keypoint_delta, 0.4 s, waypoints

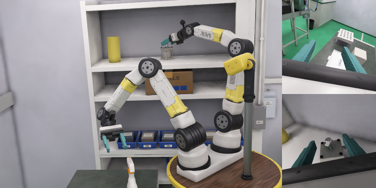R 164 224 2180, -53 36 77, 82 0 57, 70. L -148 616 1412, 26 31 -91, -96 0 -27, 70. Camera 1709, -1 25 97, 100 6 0

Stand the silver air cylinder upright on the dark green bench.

R491505512500502500500501500 L500500499500499501500499500
